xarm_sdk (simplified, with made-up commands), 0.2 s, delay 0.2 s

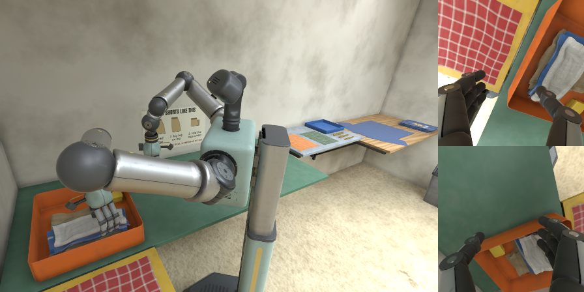R 414 -97 245, 1 0 -100, -36 93 0, 94, tips 0 -57 145, 23 55 147, 0 55 147, -23 55 147. L 456 249 221, 0 1 -100, 87 -49 -1, 90, tips 0 54 145, 23 -52 147, 0 -53 147, -23 -53 147. Base. Camera -11 824 830, 11 -90 -42, -99 -16 7
right.set_servo_cartesian([413.8, -96.7, 245.4, -179.8, 0.3, -158.6])
right.set_gripper_position(635)
right.move_thumb(0.0, -56.9, 145.2)
right.move_index(23.0, 54.9, 146.9)
right.move_middle(0.0, 55.0, 146.7)
right.move_ring(-23.0, 55.2, 146.6)
left.set_servo_cartesian([455.9, 248.8, 221.4, -179.7, -0.8, 60.4])
left.set_gripper_position(605)
left.move_thumb(0.0, 54.5, 145.3)
left.move_index(23.0, -52.2, 147.0)
left.move_middle(0.0, -53.0, 146.9)
left.move_ring(-23.0, -52.9, 146.9)
base.move(0.0, 0.0, 0.0)

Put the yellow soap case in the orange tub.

finish()
